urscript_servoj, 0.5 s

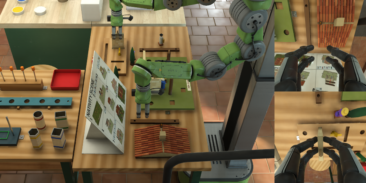R joints 13 28 30 32 145 109 41, 615 -321 113, 0 0 -100, -1 100 0, 10, tips 18 -12 147, 18 14 146, -18 14 146, -18 -12 147. L joints 14 -15 64 56 49 -133 -55, 479 296 156, -1 1 -100, 1 100 1, 34, tips 18 25 146, 18 -25 146, -18 -25 146, -18 25 146. Torso joints 823. Base. Camera 517 1375 1383, -1 -70 -71, -100 1 1
servoj([0.2291, 0.4869, 0.5311, 0.5525, 2.5322, 1.9035, 0.7222]) # right
rq_move(235) # right
set_thumb([0.018, -0.012, 0.147]) # right
set_index([0.018, 0.014, 0.146]) # right
set_middle([-0.018, 0.014, 0.146]) # right
set_ring([-0.018, -0.012, 0.147]) # right
servoj([0.2381, -0.2695, 1.1232, 0.9831, 0.8505, -2.3283, -0.9617]) # left
rq_move(187) # left
set_thumb([0.018, 0.025, 0.146]) # left
set_index([0.018, -0.025, 0.146]) # left
set_middle([-0.018, -0.025, 0.146]) # left
set_ring([-0.018, 0.025, 0.146]) # left
set_torso([0.823])
set_base([0.000, 0.000, 0.0000])

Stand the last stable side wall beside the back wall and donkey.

servoj([0.2285, 0.4472, 0.6222, 0.5728, 2.4792, 2.0060, 0.6700]) # right
rq_move(255) # right
set_thumb([0.019, 0.010, 0.135]) # right
set_index([0.018, -0.017, 0.129]) # right
set_middle([-0.018, -0.016, 0.130]) # right
set_ring([-0.018, 0.019, 0.129]) # right
servoj([0.2387, -0.2711, 1.1241, 0.9844, 0.8510, -2.3286, -0.9620]) # left
rq_move(188) # left
set_index([0.018, -0.024, 0.146]) # left
set_middle([-0.018, -0.024, 0.146]) # left
set_ring([-0.018, 0.024, 0.146]) # left
set_base([0.000, 0.000, 0.0002])
